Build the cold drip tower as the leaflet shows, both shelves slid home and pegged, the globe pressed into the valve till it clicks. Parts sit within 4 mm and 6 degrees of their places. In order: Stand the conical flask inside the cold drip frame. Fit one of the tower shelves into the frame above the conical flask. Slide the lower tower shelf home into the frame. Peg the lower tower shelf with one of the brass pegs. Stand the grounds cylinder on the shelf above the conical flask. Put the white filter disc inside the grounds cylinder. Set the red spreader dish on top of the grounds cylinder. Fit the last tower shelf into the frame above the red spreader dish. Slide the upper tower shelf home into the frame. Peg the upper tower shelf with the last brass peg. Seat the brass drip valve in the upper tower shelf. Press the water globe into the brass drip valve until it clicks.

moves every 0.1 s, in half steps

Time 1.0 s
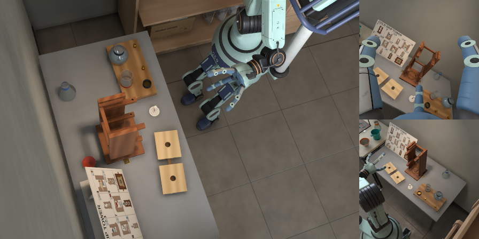C569 R586856400417518447448505585142t500418647i571541647m429541647e622790499

Rt500501500i499500500m501500500
R477500500497502495500t500512500i490494500m510494500
R442502499495504487500
R414502504491508480500t500510499i491495499m509495499
R399500510485510474500t500507499i491495499m509495499
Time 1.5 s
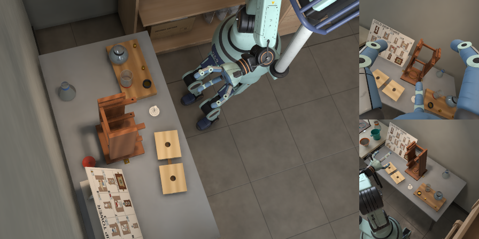C569 R572857401417524450453516587121t500431647i559534647m441534647e624790502

R400498514481512472500t500506500i490495500m510495500
R412498519479514473500t500506500i490494500m510494500
R428500519479514473500t500506500i489494500m511494500
R440504516478514474500t500507500i490494500m510494500
R454504513479514475500t500508500i490494500m510494500
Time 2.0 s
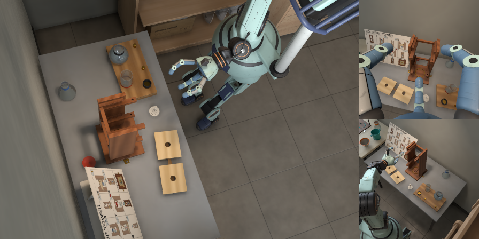C569 R551858405419536454472544585091t500442646i544525647m456525647e629790504

R460506511479516475500t500508500i490494500m510494500
R466506513477516476500t500509500i491494500m509494500
R473506513477516476500t500509500i496497500m504497500
R476506514477516476500t500511500i496498500m504498500
R478508513477516476500t500504500i499500500m501500500
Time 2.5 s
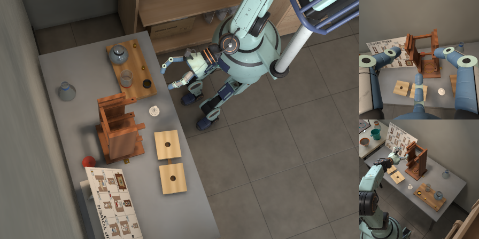C569 R543860409421545458497565576066t500456647i534520647m466520647e631789502

R479508512478516478500t500510499i484491496m516491496
R482508513476516479500t500505500i499499500m501499500
R482508513475516477500t500502500i499500500m501500500
R482508513475518477500t500500501i506504501m494504501
R484510512476518479500
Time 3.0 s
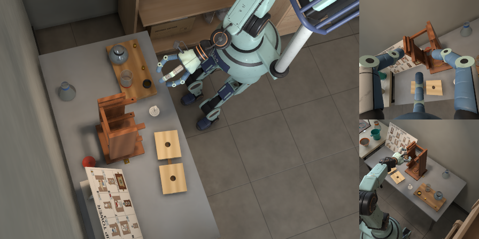C569 R538862413425552459523579557058t500461647i531518646m469518646e632789501

R484510512476516479500t500501500
R484510512476516479500
R485510511476516479500
R485512511476516479500
R486512513476518479500
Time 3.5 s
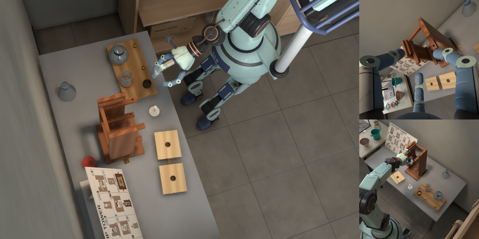C569 R534865416429557458547582532060t500462647i532519646m468519646e632789499

R486512513476518479500
R485510511475516480500
R484512512475518480500
R485512511475518480500
R487512510475516480500
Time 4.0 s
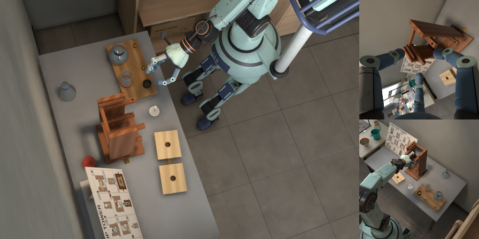C569 R530869419433559455565576503060t500462647i532519646m468519646e631789496

R486514513475516480500
R486514513475518480500
R485514511475518480500
R487514510476516482500
R486516513476516482500
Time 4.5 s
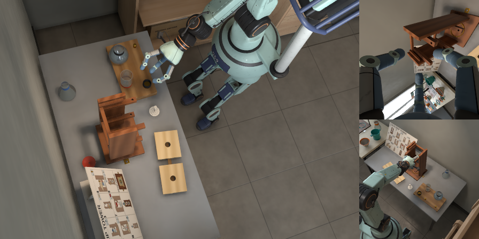C569 R527873422436560451576559474060t500462647i532519646m468519646e629789494

R486516513474518483500
R485516511474518483500
R485516511474518483500
R487516510474518483500
R488516512472518484500
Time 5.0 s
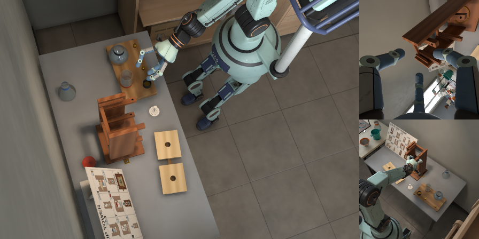C569 R523877425437557447577536448060t500462647i532519646m468519646e625790491

R486516513472518484500
R486518513472518484500
R485518511474518483500
R487516510474516483500
R486518513472518484500
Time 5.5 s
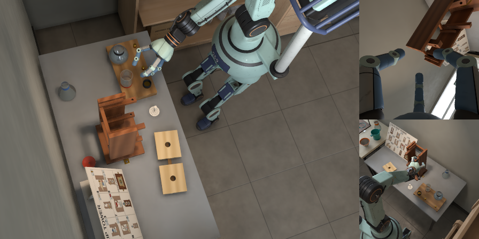C569 R519882428437553443570508429060t500462647i532519646m468519646e620791488

R486518513471518487500
R488520512473518486500
R489518509476516486500
R491514508480514489500
R492510507487510494500
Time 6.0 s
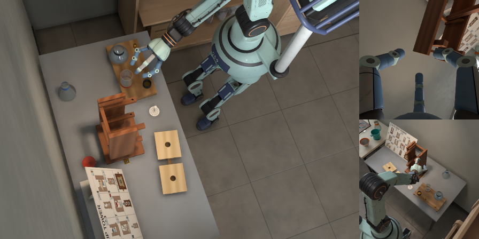C569 R516886431434547442558483420060t500462647i532519646m468519646e614792486

R498504504495504499500
hold
hold
R499500498499500498500
R485506495492506493500
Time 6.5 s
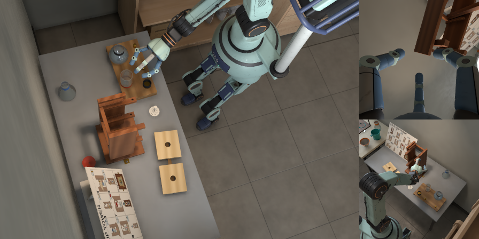C569 R515887431433547442556480420060t500462647i532519646m468519646e613792486

R472512491482514489500
R465514488476518486500
R461516488473518486500
R461518488473518486500
R459518489473520486500
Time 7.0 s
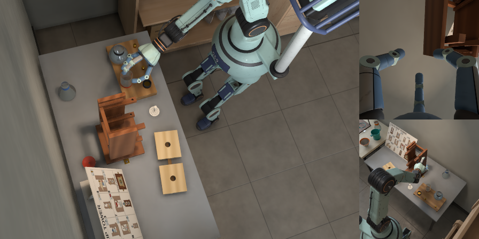C569 R505891427429543443538455419060t500462647i532519646m468519646e602796482

R460518491473520486500
R462520490473520486500
R460520491471520487500
R461520493471518487500
R461522493471518487500
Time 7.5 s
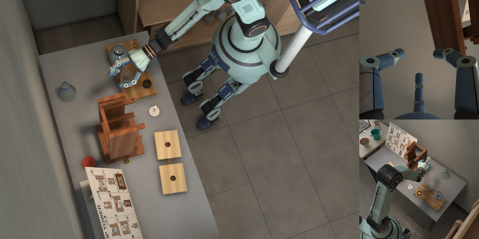C569 R494896425425538446515430430060t500462647i532519646m468519646e591802477

R464522493471520487500
R465524495471520487500
R466524497472520488500
R466526497472520488500
R467526499472520488500
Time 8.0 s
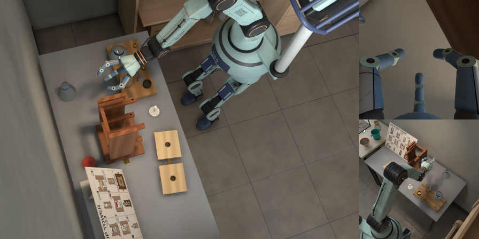C569 R484903424419533452494413451060t500462647i532519646m468519646e581809473

R466526501472520488500
R469528502471522489500
R470528504472522491500
R468530505472522491500
R471530505472520491500
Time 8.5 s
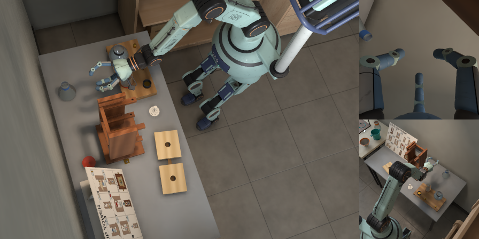C569 R475911425413529461477405479060t500462647i532519646m468519646e573818468

R473534509472520491500
R474534511473520493500
R474536511471522494500
R477534511471522494500
R478536513471522494500
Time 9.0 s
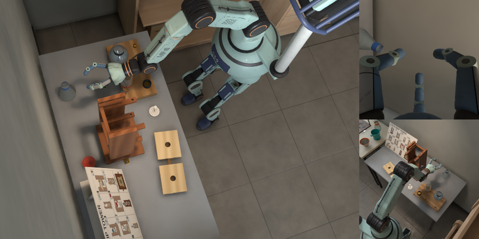C569 R467921429408526471470405511060t500462647i532519646m468519646e565827464

R479536512469520495500
R483538510469520495500
R485540511470522497500
R487542510470522497500
R488542507470522497500
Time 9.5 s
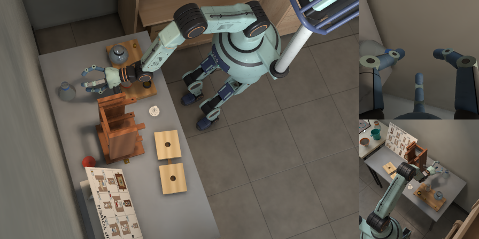C569 R463931432404523483472414543060t500462647i532519646m468519646e560838460

R490542506468522498500
R491542508469520499500
R492542509469520499500
R494542510469522499500
R496544509470522501500
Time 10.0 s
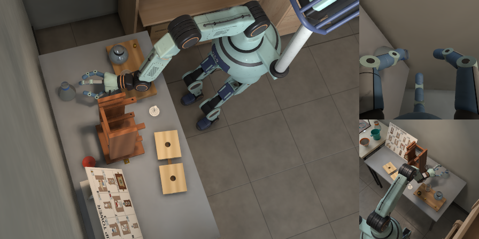C569 R461943435402521497483432571060t500462647i532519646m468519646e556850455

R497544511470520501500
R498542513470520501500
R499536510475518501500
R500530507479514500500
R500516504489508502500
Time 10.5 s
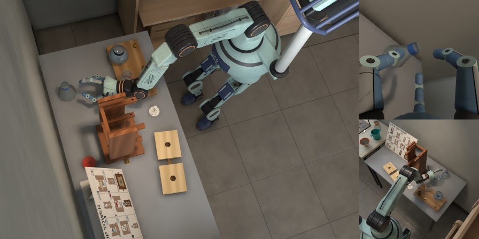C569 R460953438402520508497450587060t500462647i532519646m468519646e554861452

R499506503496502500500
R500500500
hold
R496500500
R473508502
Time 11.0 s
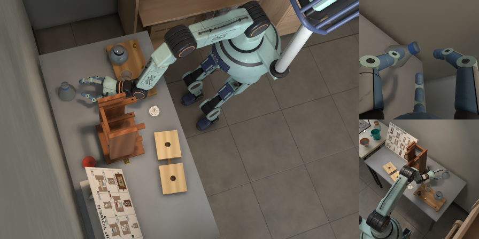C569 R459953438402520508497451587060t500462647i532519646m468519646e554862452

R449516504
R438520504
R438518504501500502500
R448514502
R458512504
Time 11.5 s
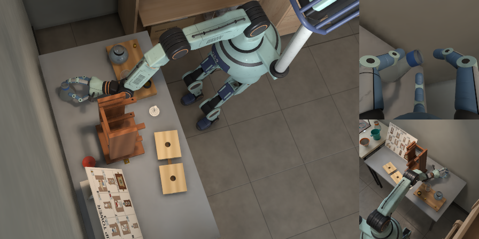C569 R443958439402520508498451587060t500462647i532519646m468519646e550873455

R461510504
R467510503
R481506499
R496502500
R500500500
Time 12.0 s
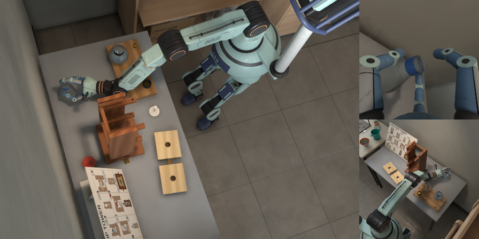C569 R438960439402520508497451587060t500462647i532519646m468519646e549879457

Rt500506500i496497500m504497500
Rt500512500i491494500m509494500
Rt500512500i491494500m509494500
Rt500512500i490494500m510494500
Ri490495500m499501500
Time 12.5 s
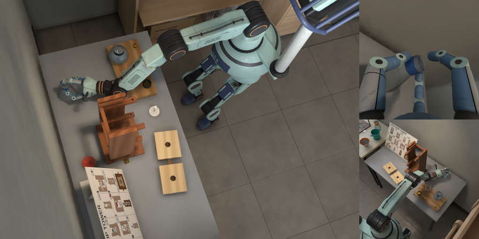C569 R438960439402520508497451587036t500475648i520512646m475515647e549880457

Rt500502499i499500500m503498499
Rt500504497i498499497m508494496
Rt500506496i495497496m513491494
hold
Rt500509497i495497498m511492496
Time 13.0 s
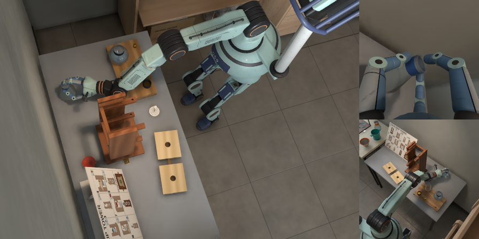C569 R438960439402520508497451587031t500475646i515509643m478516645e549880457

hold
Rm508490497
hold
R500496500
R502478499
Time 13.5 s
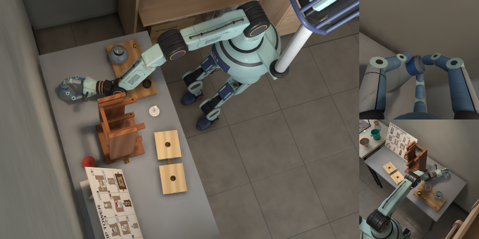C569 R438959439402520508497451587029t500476646i513508642m477516646e549879457

R508462498
R531460494499498503500m509489495
R557470487499494503500
R580478486499490505500
R593482490500490507500
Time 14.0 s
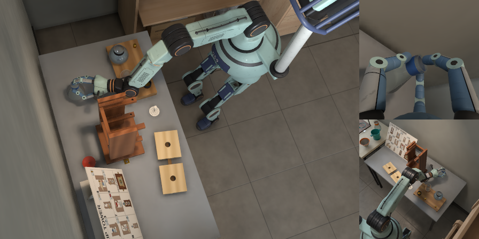C569 R452951437401517502494451587029t500476646i513508642m477515646e552865455

R597484492499490505500
R597482492499488505500
R600482493499488505500m508488496
R596484490499488505500
R598486485499488505500
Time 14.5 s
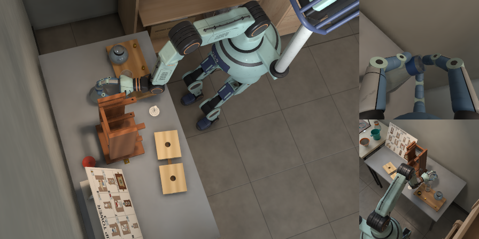C569 R479946434401512491486452587029t500475646i513508642m476515646e557854451

R596490479499490503500
R596492474501492502500
R597494471502492503500
R597498471504490502500
R596502470504490502500
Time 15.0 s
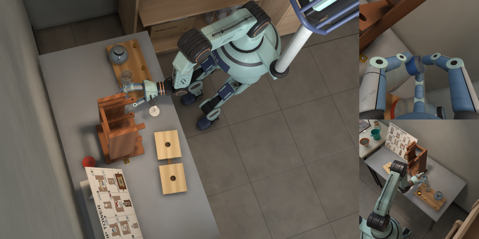C569 R506944426402511482479450584030t500475646i513508642m476514647e566850441

R590510464501492502500
R585516455501492502500
R578522443503490501500
R571524435502490499500
R568518430499490498500
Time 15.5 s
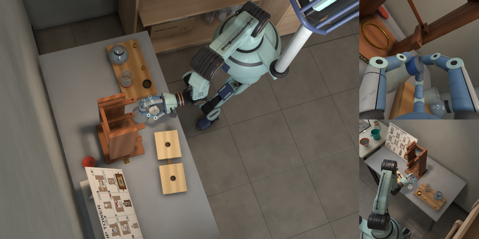C569 R528949411404511473472449581030t500475646i513508642m476514647e578855426

R566512431501490497500
R557508439501490497500
R545506451500492496500
R523502475
R507500492
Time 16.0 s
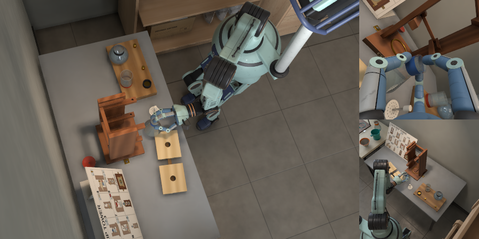C569 R539950399406513468465450579030t500475646i513508642m476514647e590855418

hold
hold
R472500491
R443500482
R430500476
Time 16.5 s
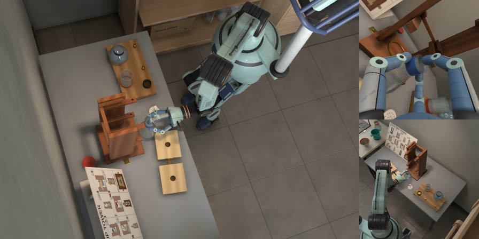C569 R531951396406513468466450579030t500475646i513508642m476514647e587855420

R428500475501498502500
R428500475
R431500477
R440500480
R448500482
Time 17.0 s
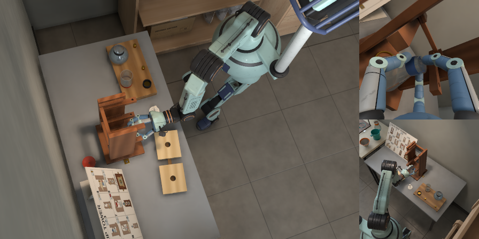C569 R513951390406513467466449579030t500475646i513508642m476514647e578857425

R454500485
R459500485
R464504486
R471506489t500508497m511490494
R483512494
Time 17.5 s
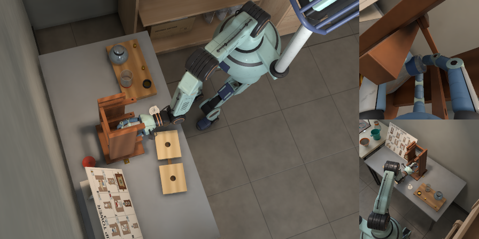C569 R503952386406513467465449579029t500475646i513508642m476514646e574860427

R495514499
R500510500
Rm509489495
hold
hold
Rt500504499m504494498
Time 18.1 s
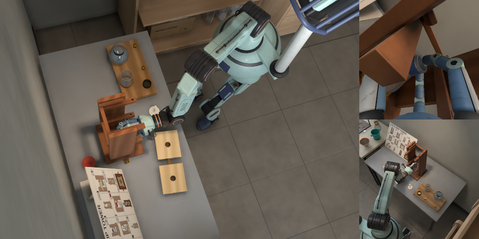C569 R502954386407513467465449579029t500475646i513508642m477515646e574862427

Rt500501500m501500500
Rt500498500i502501500m498501500
Rt500496500i504502501m496502500
Rt500490499i512507502m491504500
Rt500490499i513508503
